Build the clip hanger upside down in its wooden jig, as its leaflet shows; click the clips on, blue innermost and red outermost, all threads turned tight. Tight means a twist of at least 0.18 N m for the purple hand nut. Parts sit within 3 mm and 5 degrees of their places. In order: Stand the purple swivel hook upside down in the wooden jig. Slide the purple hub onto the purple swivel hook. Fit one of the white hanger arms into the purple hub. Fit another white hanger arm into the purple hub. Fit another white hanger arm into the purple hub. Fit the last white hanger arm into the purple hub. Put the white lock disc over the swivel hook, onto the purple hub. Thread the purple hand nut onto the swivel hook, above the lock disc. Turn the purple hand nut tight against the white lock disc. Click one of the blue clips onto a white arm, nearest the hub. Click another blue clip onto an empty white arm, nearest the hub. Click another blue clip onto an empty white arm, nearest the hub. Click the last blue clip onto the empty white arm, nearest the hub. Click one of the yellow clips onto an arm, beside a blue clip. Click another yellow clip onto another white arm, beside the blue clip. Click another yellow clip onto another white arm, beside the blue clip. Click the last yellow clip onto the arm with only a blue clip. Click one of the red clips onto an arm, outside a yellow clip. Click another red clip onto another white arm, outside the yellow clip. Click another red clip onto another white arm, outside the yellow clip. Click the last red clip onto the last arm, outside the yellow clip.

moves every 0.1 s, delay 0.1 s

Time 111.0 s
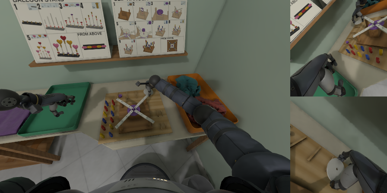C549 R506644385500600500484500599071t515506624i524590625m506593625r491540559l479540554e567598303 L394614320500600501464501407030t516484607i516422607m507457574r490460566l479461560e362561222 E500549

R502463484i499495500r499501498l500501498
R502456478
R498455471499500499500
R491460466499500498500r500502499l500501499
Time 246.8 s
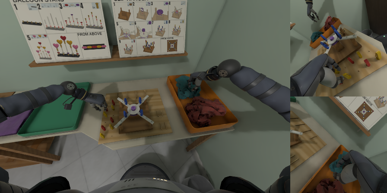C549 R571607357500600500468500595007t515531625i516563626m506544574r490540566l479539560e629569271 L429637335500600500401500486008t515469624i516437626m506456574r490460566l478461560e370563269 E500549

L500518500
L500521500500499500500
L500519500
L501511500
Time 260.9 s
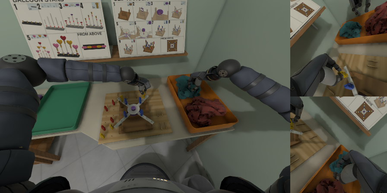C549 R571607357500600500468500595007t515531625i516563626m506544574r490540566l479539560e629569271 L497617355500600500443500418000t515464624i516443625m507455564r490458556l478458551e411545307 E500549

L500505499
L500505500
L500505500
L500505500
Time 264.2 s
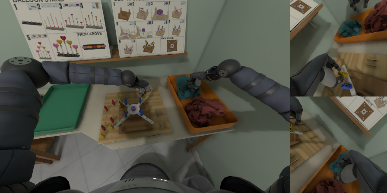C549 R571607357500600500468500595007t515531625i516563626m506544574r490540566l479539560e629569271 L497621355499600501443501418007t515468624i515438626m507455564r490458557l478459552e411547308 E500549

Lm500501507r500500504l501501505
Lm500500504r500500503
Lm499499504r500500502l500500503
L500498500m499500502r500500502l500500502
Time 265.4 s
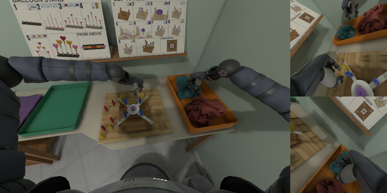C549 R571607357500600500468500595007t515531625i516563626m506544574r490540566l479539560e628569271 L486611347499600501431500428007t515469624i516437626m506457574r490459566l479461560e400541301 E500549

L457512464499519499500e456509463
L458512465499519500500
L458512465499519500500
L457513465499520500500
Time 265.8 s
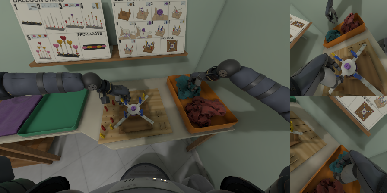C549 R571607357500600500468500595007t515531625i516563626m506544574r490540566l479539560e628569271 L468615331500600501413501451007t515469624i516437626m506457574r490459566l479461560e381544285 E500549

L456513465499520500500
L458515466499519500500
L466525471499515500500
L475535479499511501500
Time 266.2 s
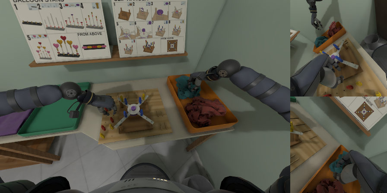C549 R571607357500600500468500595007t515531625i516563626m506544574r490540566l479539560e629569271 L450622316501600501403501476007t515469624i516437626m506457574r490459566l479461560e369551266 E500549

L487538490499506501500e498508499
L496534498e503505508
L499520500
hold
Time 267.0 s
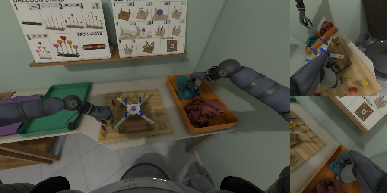C549 R571607357500600500468500595007t515531625i516563626m506544574r490540566l479539560e629569272 L445637312500600500401500484007t515469624i516437626m506457574r490459566l479461560e367556263 E500549

L501500500500501500500
L501499500
hold
hold
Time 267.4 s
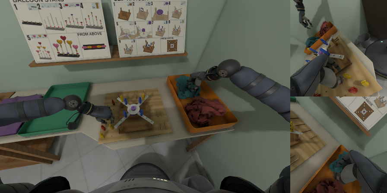C549 R571607357500600500468500595007t515531625i516563626m506544574r490540566l479539560e629569271 L445637312500600500401500485007t515469624i516437626m506457574r490459566l479461560e367556263 E500549

hold
L500509500
L500518501500499500500
L500522501
L500519500
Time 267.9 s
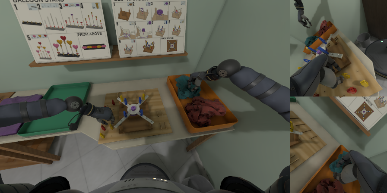C549 R571607357500600500468500595007t515531625i516563626m506544574r490540566l479539560e629569271 L445640312500600500401500484007t515469624i516437626m506457574r490459566l479461560e368557265 E500549

L500511500
hold
L500500500
hold
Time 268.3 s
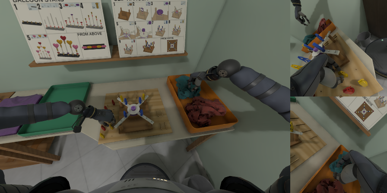C549 R571607357500600500468500595007t515531625i516563626m506544574r490540566l479539560e629569271 L445646313500600500401500484007t515469624i516437626m506457574r490459566l479461560e369559266 E500549

Lt500497500i500505500
Lt500496500i500506500
Lt500496500i500506500
Lt500496500i501506500
Lt501499500i501503499
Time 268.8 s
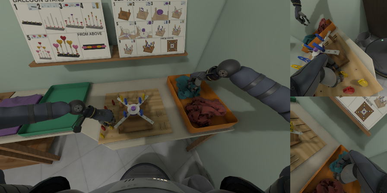C549 R571607357500600500468500595007t515531625i516563626m506544574r490540566l479539560e629569271 L445646313500600500401500484002t515466624i516442626m506457574r490459566l479461560e369559266 E500549

Lt501494498i501508497m500500499r500500499l500500499
Lt502488496i502512495m500500497r500500497l500500497
Lt501486495i502513495l501500497
L500499499t501486495i502513495m500500497r500500497
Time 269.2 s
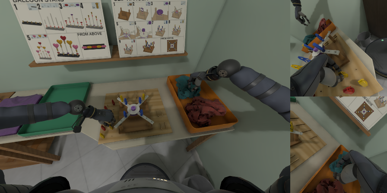C549 R571607357500600500468500595007t515531625i516563626m506544574r490540566l479539560e629569271 L445646313500600500401500484000t515466624i516444625m506457573r490459565l479461559e369559266 E500549

L500492499m500500497r500500497l501499497
L500482500m500500497
L500469500m500500497r500500497l500500498
L500459500t502487496m500500497r500499497l500500498e495486489
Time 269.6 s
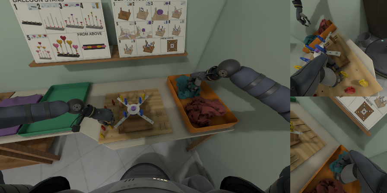C549 R571607357500600500468500595007t515531625i516563626m506544574r490540566l479539560e629569271 L445642312500600500401500484000t515465624i516444625m506456569r490459561l479460555e368558265 E500549

L501452500
L502449500500501500500m500500497r500499497l500499498
L509450501499504500500
L518453502499507500500m500500497r500499498
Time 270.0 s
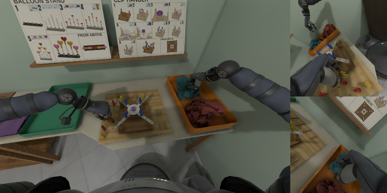C549 R571608357500600500468500595007t515531625i516563626m506544574r490540566l479539560e629569271 L445623313500600500401500484000t515465624i516444625m506456566r490459558l479460553e366554259 E500549

L532463503500512500500m500499498l500499499e514481529
L543474504500516500500e524480544
L550484505500519501500
L553492505500520500500
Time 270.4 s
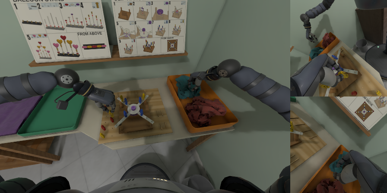C549 R571606357500600500468500595007t515531625i516563626m506544574r490540566l479539560e629569272 L458605314500600500400500501000t515465624i516444625m506455563r490458556l478459551e372545271 E500549

L553497505500520500500
L552498505500520499500e546498547
L553497505500520499500e550499543
L552499505500520500500e552501538
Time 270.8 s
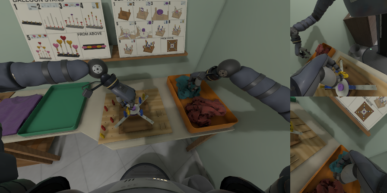C549 R571607357500600500468500595007t515531625i516563626m506544574r490540566l479539560e629569271 L478603316499600500404499528000t515465624i516444625m506455563r490458556l478459551e389543293 E500549

L544511503500517500500e547508530
L534524503500513499500e539515522
L518530502500507499500
L504528500
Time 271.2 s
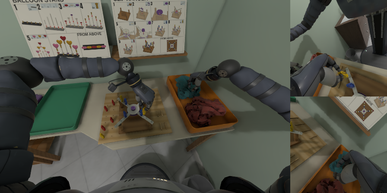C549 R571607357500600500468500595007t515531625i516563626m506544574r490540566l479539560e628569271 L500608318499600499416500555000t515465624i516444625m506455563r490458556l478459551e409546307 E500549

L499517499
L499506500
hold
hold
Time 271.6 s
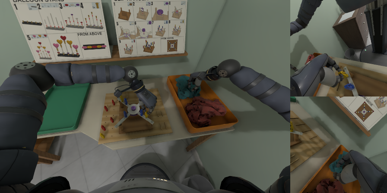C549 R571607357500600500468500595007t515531625i516563626m506544574r490540566l479539560e629569271 L502616318500600500417500556000t515465624i516444625m506455563r490458556l478459551e412551308 E500549

hold
L499502500
L499504500501500499500
L500506500501500498500
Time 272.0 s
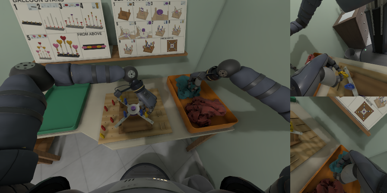C549 R571607357500600500468500595007t515531625i516563626m506544574r490540566l479539560e629569271 L502616318500600500417500556000t515465624i516444625m506455563r490458556l478459551e412551308 E500549

L500505500
L500505500
L500505500
L500505500
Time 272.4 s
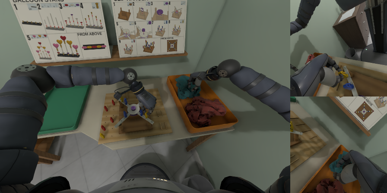C549 R571607357500600500468500595007t515531625i516563626m506544574r490540566l479539560e629569271 L502619319502600501417501556000t515465624i516444625m506455563r490458556l478459551e411553308 E500549

L500504500
hold
hold
hold
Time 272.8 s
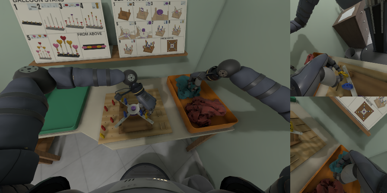C549 R571607357500600500468500595007t515531625i516563626m506544574r490540566l479539560e629569271 L502620319502600500417501556000t515465624i516444625m506455563r490458556l478459551e411554308 E500549

L500502500
L500505500
L500507500
L499508500
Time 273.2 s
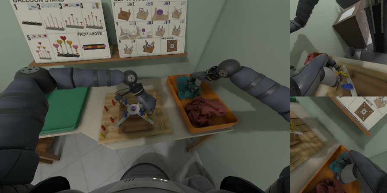C549 R571607357500600500468500595007t515531625i516563626m506544574r490540566l479539560e629569271 L502621319502600501417501556000t515465624i516444625m506455563r490458556l478459551e411555308 E500549

L499509500
L499509500
L499509500
L499508500
L499506500
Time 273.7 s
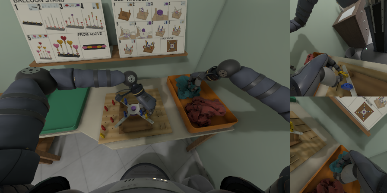C549 R571607357500600500468500595007t515531625i516563626m506544574r490540566l479539560e629569272 L502622319502600501417501556000t515465624i516444625m506455563r490458556l478459551e412555309 E500549

L499503500e501499501
L499500500e500498500
L499498500499500500500e501496500
Le500498500
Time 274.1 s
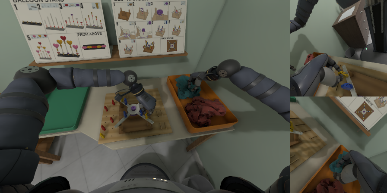C549 R571607357500600500468500595007t515531625i516563626m506544574r490540566l479539560e628569271 L502621319502600501417501556000t515465624i516444625m506455563r490458556l478459551e411554308 E500549

L500499500
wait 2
Lt502490497i502510497r500499500
Lt501497499i501503499
Lt500501500i500499500r500501500
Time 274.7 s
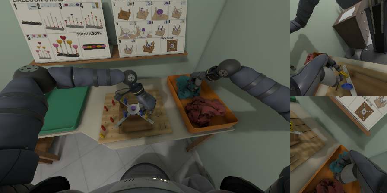C549 R571606357500600500468500595007t515531625i516563626m506544574r490540566l479539560e628569271 L502621319502600500417502556001t515465624i516444626m506455563r490457556l478459551e411554308 E500549

Lt499502500i499498500r500501500
Lt500503500i499497500
Lt500504500i499497500
Lt500502500i499495500m500500501r500500501l500500501
Lm500502504r500500503l500500503
Lm500502505r500501504l500501503
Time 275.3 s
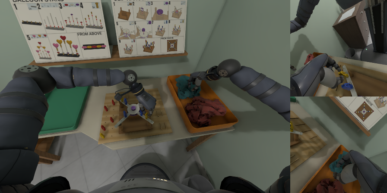C549 R571606357500600500468500595007t515531625i516563626m506544574r490540566l479539560e629569271 L502621319502600500417502556007t515470624i515439626m506455563r490458556l478459551e412554308 E500549

Lm500502505r500501507l501502505
Lm500500506
Lr500501504l500500503
L500498500m500499504r499500502l500500502
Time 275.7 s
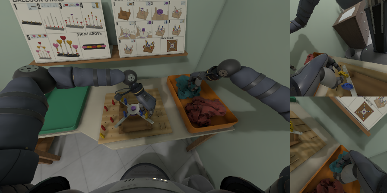C549 R571606357500600500468500595007t515531625i516563626m506544574r490540566l479539560e629569271 L502621319502600500417502556008t515470624i515437626m507458570r491459563l479461557e412554308 E500549

L500491500l500500502
L499483499r500500501
L495480498500499500500
L488482496500496500500
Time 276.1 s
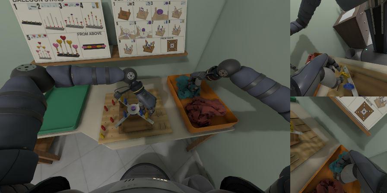C549 R571606357500600500468500595007t515531625i516563626m506544574r490540566l479539560e628569271 L502617318502600500417502556008t515470624i515437626m507457574r490460566l478461559e411552308 E500549

L473494491500491500500e470490484
L458508487500487500500e455496474
L450514486500485500500e451501467
L450514485499484501500e453502463
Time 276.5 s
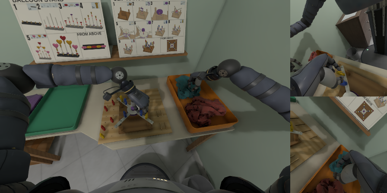C549 R571607357500600500468500595007t515531625i516563626m506544574r490540566l479539560e628569271 L491615315502600501411501545008t515470624i515437626m507457574r490460566l478461559e398549301 E500549

L451514485499484501500e456503459
L452514486500484501500e459504455
L451514485500485501500e460506449
L451514485500485500500e464507445
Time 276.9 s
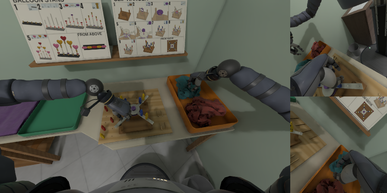C549 R571607357500600500468500595007t515531625i516563626m506544574r490540566l479539560e628569271 L469621309501600500402501522008t515470624i515437626m507457574r490460566l478461559e379550282 E500549

L451514485500484500500
L451514485499484501500
L452514485499485501500
L455516487500486501500
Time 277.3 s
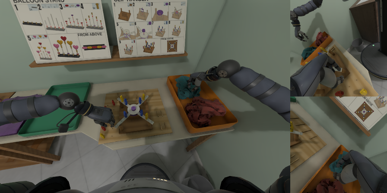C549 R571607357500600500468500595007t515531625i516563626m506544574r490540566l479539560e629569271 L448627302501600501400501498008t515470624i515437626m507457574r490460566l478461559e365555257 E500549

L471521491500491501500
L488524496499496501500
L497517501
hold
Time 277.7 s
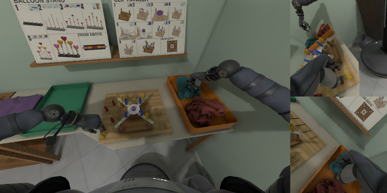C549 R571607357500600500468500595007t515531625i516563626m506544574r490540566l479539560e629569272 L435636298500600500401500484008t515470624i515437626m507457574r490460566l478461559e362557243 E500549

hold
hold
hold
L500500500
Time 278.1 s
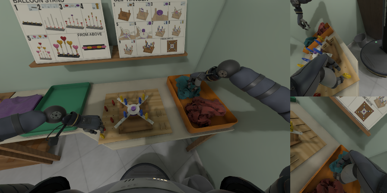C549 R571607357500600500468500595007t515531625i516563626m506544574r490540566l479539560e629569271 L434638298500600500401500484008t515470624i515437626m507457574r490460566l478461559e362557244 E500549

L501505500
L501513500
L501519501501500499500
L500520501
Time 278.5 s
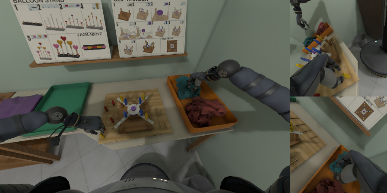C549 R571607357500600500468500595007t515531625i516563626m506544574r490540566l479539560e629569271 L435640298500600500401500484008t515470624i515437626m507457574r490460566l478461559e362558245 E500549

L500515500
L500507500
hold
hold
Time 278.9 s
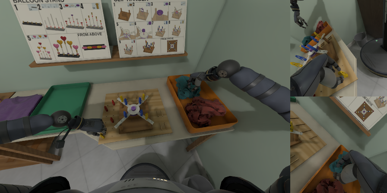C549 R571607357500600500468500595007t515531625i516563626m506544574r490540566l479539560e629569271 L435647298501600501401501484008t515470624i515437626m507457574r490460566l478461559e363559248 E500549

Lt501497501i501506500
Lt501496501
Lt500495500i501507500
Lt500494500i501507500
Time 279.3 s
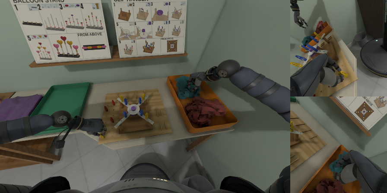C549 R571607357500600500468500595007t515531625i516563626m506544574r490540566l479539560e629569271 L435647298501600501401501484003t515467625i516441626m507457574r490460566l478461559e363559248 E500549

Lt500497499i500503499
Lt501493498i501507497m500500499r500500499
Lt501487495i502512494m500500497r500500497l501500497
Lt502484494i503513493
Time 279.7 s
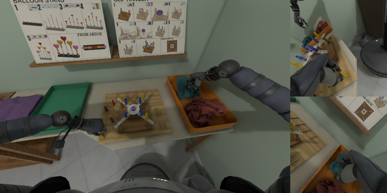C549 R571607357500600500468500595007t515531625i516563626m506544574r490540566l479539560e629569271 L435646298501600501401501484000t515466625i516444626m507457573r490460565l478461559e363559248 E500549

L500499500m500500497r500500497
L500491499i502515495m500500497r500500497l500500498
L500481500m500500497l500500498
L501467500500499500500t501486496m500500497r500500497l500499498
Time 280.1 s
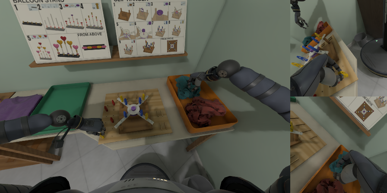C549 R571607357500600500468500595007t515531625i516563626m506544574r490540566l479539560e629569271 L435644298501600501401501484000t515464624i516443626m507457569r490460561l479461555e363559247 E500549

L503457501499497500500
L514455507499489500500t502486496m500500497r500499497l500499498
L525460513499481501500
L531470517500477501500m500500497l500499498
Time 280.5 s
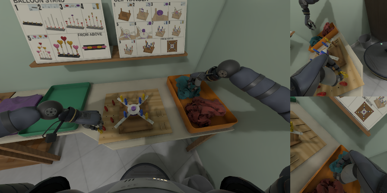C549 R571607357500600500468500595007t515531625i516563626m506544574r490540566l479539560e629569272 L439626300500600500404500472000t515464624i516444626m507456566r490459558l479459553e362557241 E500549

L533480518500475500500m500499498r499499499
L534484517499474499500
L534483517499474500500
L535482518500473500500m500499499r500499499l500500499e517502550
